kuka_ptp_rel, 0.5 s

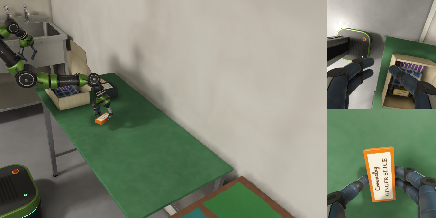R joints 16 23 63 -34 -63 -121, 616 -427 77, 0 0 -100, -42 91 0, 40, tips 0 -28 145, 12 28 146, -12 28 146. L joints -4 -16 140 -6 -85 -172, 390 209 254, -1 0 -100, 100 9 -1, 27, tips 0 22 145, 12 -22 146, -12 -22 147. Torso joints 795. Base. Camera -49 -1786 1071, 54 66 -52, 80 -59 9

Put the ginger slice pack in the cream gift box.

R: PTP_REL {A1 -8.75, A2 -6.28, A3 15.51, A4 -2.45, A5 -15.38, A6 6.36}
R: GRIP(24.9)
L: PTP_REL {A1 -0.04, A2 0.06, A3 -0.06, A4 -0.03, A5 -0.02, A6 0.03}
L: GRIP(27.2)
